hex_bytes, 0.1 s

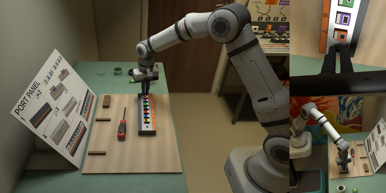R 20 613 849, 1 100 -1, -96 1 -28, 7. Base. Camera 674, 2 60 80, 100 -3 0

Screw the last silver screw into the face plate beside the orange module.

8008008007FB7F6A8EFFF800800800
